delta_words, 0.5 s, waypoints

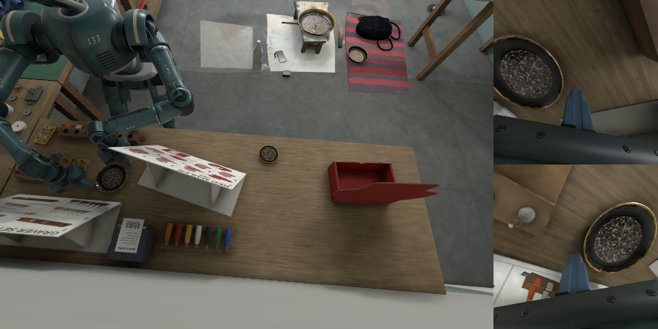R -617 872 251, 20 98 -3, 78 -14 61, 0. L -482 872 352, 4 99 -15, 79 6 61, 0. Base. Camera 906, 2 93 37, 100 -2 0

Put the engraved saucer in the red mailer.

R right 12 down 17 away 10 tipaway 0 L left 13 down 16 near 9 tipaway 0 B500500500
